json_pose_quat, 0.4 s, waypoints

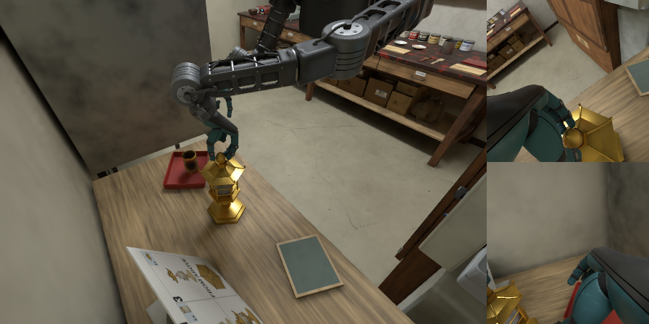R 534 -9 266, 30 64 -71, 90 -44 -1, 42, tips 15 8 124, 15 85 126, 7 44 74, -10 40 66. L 625 174 254, 26 1 -97, 97 -1 26, 30, tips 15 -24 124, 24 -70 126, 6 -68 125, -10 -43 56. Camera 847 652 690, -40 -63 -66, -84 55 -2
{"right": {"position": [0.534, -0.009, 0.266], "rotation": [0.204, -0.784, -0.490, -0.321], "gripper": 0.042, "thumb": [0.015, 0.008, 0.124], "index": [0.015, 0.085, 0.126], "middle": [0.007, 0.044, 0.074], "ring": [-0.010, 0.040, 0.066]}, "left": {"position": [0.625, 0.174, 0.254], "rotation": [0.089, 0.703, 0.700, 0.096], "gripper": 0.030, "thumb": [0.015, -0.024, 0.124], "index": [0.024, -0.070, 0.126], "middle": [0.006, -0.068, 0.125], "ring": [-0.010, -0.043, 0.056]}}

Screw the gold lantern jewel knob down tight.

{"right": {"thumb": [0.015, 0.008, 0.125]}, "left": {"position": [0.625, 0.174, 0.253], "rotation": [0.041, 0.332, 0.934, 0.129], "gripper": 0.034, "thumb": [0.015, -0.023, 0.124], "index": [0.023, -0.072, 0.126], "middle": [0.006, -0.071, 0.126], "ring": [-0.010, -0.041, 0.066]}}
